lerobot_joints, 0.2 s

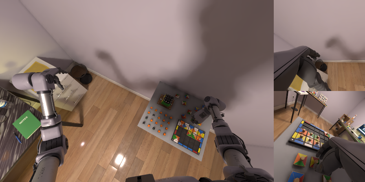R joints 5 35 54 59 -97 -149, 237 -511 38, 0 0 -100, -56 83 0, 22, tips 15 27 124, 22 64 126, 5 64 126, -11 40 66, -27 38 60. L joints 25 25 93 25 -81 1, 592 424 338, 0 0 -100, -100 0 0, 96, tips 15 12 123, 26 -105 124, 5 -106 125, -16 -106 122, -40 -102 103. Torso joints 719. Base. Camera 215 -8 946, 36 -5 -93, -14 -99 0
{"right_j1.pos": 4.6, "right_j2.pos": 34.8, "right_j3.pos": 54.1, "right_j4.pos": 58.8, "right_j5.pos": -96.9, "right_j6.pos": -148.9, "right_grip.pos": 22, "right_thumb_x.pos": 15.2, "right_thumb_y.pos": 27.4, "right_thumb_z.pos": 124.0, "right_index_x.pos": 21.9, "right_index_y.pos": 63.7, "right_index_z.pos": 125.8, "right_middle_x.pos": 5.0, "right_middle_y.pos": 64.3, "right_middle_z.pos": 125.5, "right_ring_x.pos": -11.3, "right_ring_y.pos": 40.0, "right_ring_z.pos": 65.7, "right_little_x.pos": -27.1, "right_little_y.pos": 37.8, "right_little_z.pos": 59.6, "left_j1.pos": 25.3, "left_j2.pos": 25.3, "left_j3.pos": 92.5, "left_j4.pos": 25.0, "left_j5.pos": -80.6, "left_j6.pos": 1.1, "left_grip.pos": 100, "left_thumb_x.pos": 15.0, "left_thumb_y.pos": 12.0, "left_thumb_z.pos": 123.1, "left_index_x.pos": 25.9, "left_index_y.pos": -105.4, "left_index_z.pos": 124.4, "left_middle_x.pos": 5.0, "left_middle_y.pos": -106.2, "left_middle_z.pos": 125.3, "left_ring_x.pos": -16.1, "left_ring_y.pos": -106.4, "left_ring_z.pos": 121.7, "left_little_x.pos": -39.7, "left_little_y.pos": -102.0, "left_little_z.pos": 103.2, "t1.pos": 718.9, "forward.pos": 0.0, "left.pos": 0.0, "turn_left.pos": 0.0}

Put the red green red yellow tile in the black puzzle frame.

{"right_j1.pos": 6.9, "right_j2.pos": 33.5, "right_j3.pos": 49.3, "right_j4.pos": 56.6, "right_j5.pos": -95.6, "right_j6.pos": -151.3, "right_grip.pos": 13, "right_thumb_x.pos": 15.2, "right_thumb_y.pos": 31.4, "right_thumb_z.pos": 125.0, "right_index_x.pos": 20.9, "right_index_y.pos": 56.7, "right_index_z.pos": 125.8, "right_middle_x.pos": 5.0, "right_middle_y.pos": 58.2, "right_middle_z.pos": 125.5, "right_ring_x.pos": -11.5, "right_ring_y.pos": 40.0, "right_ring_z.pos": 65.4, "right_little_x.pos": -27.1, "right_little_y.pos": 37.8, "right_little_z.pos": 59.1, "left_j1.pos": 25.3, "left_j2.pos": 25.2, "left_j3.pos": 92.6, "left_j4.pos": 25.0, "left_j5.pos": -80.6, "left_j6.pos": 1.1, "left_grip.pos": 100, "left_thumb_x.pos": 15.0, "left_thumb_y.pos": 12.0, "left_thumb_z.pos": 123.1, "left_index_x.pos": 25.9, "left_index_y.pos": -105.4, "left_index_z.pos": 124.4, "left_middle_x.pos": 5.0, "left_middle_y.pos": -106.2, "left_middle_z.pos": 125.3, "left_ring_x.pos": -16.1, "left_ring_y.pos": -106.4, "left_ring_z.pos": 121.7, "left_little_x.pos": -39.7, "left_little_y.pos": -102.0, "left_little_z.pos": 103.2, "t1.pos": 718.9, "forward.pos": 0.0, "left.pos": 0.0, "turn_left.pos": 0.0}
